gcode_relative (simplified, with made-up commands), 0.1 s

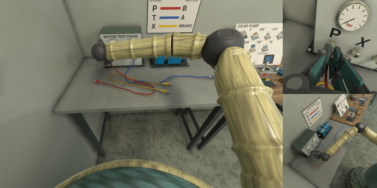R 757 426 969, 79 31 -52, 36 -93 -1, 9. Camera 129 24 1322, 69 20 -70, 29 -96 0

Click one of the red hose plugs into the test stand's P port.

G91 G1 X0.0 Y0.0 Z0.0 A0.0 B0.0 C0.0 S25.7
